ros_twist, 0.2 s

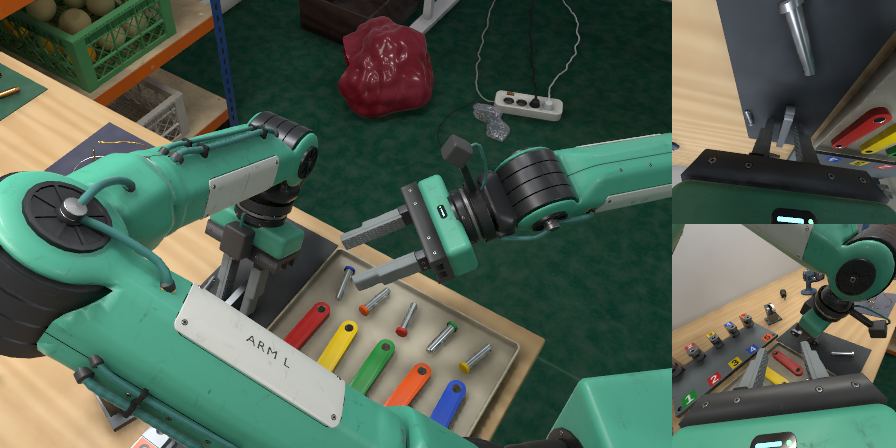R 374 304 127, -9 94 -34, 100 10 -1, 49. L 413 453 18, -37 34 -87, -67 -74 -1, 29. Camera -81 383 740, 64 -7 -77, -12 -99 0

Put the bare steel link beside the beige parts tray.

right_twist: {linear: {x: 0.000, y: 0.000, z: 0.000}, angular: {x: 0.00, y: 0.00, z: 0.00}}
right_gripper: {position: 0.049}
left_twist: {linear: {x: -0.001, y: 0.000, z: 0.019}, angular: {x: -0.02, y: 0.00, z: 0.00}}
left_gripper: {position: 0.032}
